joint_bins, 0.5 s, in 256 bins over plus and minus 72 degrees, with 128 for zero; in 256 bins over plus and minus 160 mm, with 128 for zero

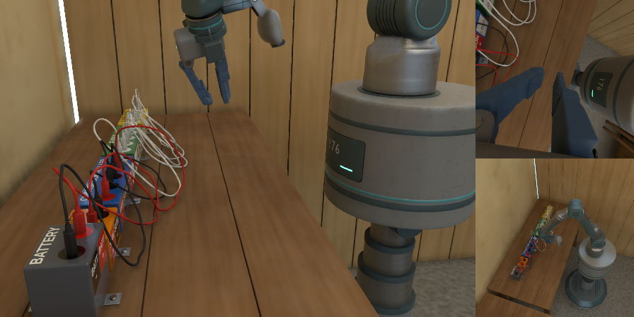R joints -5 26 118 -21 55 -63, 428 -38 995, -27 -32 -91, -96 16 23, 20. Torso joints 229. Base. Camera 670 762 1160, -31 -89 -34, -95 33 0

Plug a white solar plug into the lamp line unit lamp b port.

91 117 143 82 118 150 170 128 128 128 128
